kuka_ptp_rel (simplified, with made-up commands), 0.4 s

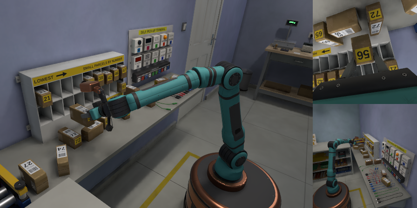R joints -36 16 89 -65 53 89, 857 369 178, 81 -31 -49, 36 93 0, 49. Base. Camera 386 1201 728, 15 -88 -46, -97 -21 9

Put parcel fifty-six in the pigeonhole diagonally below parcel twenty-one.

PTP_REL {A1 -0.72, A2 3.03, A3 -4.41, A4 0.80, A5 1.29, A6 -1.10}
GRIP(45.4)
